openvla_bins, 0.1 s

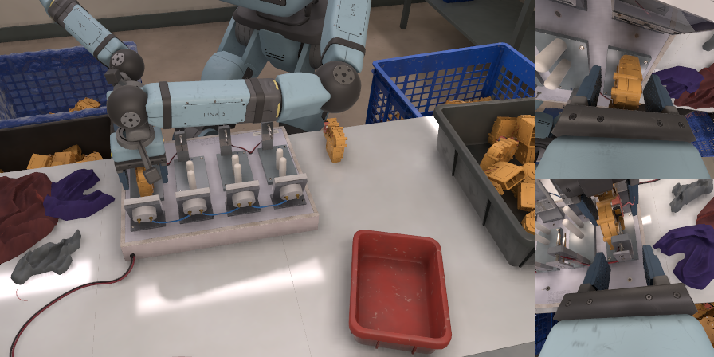R -288 -92 1043, 18 94 -29, -98 14 -15, 51. L -249 -5 973, -3 70 72, -96 17 -20, 66. Camera 753, 0 -73 -68

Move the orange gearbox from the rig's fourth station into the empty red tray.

128 128 128 128 128 128 42 128 128 128 128 128 128 71
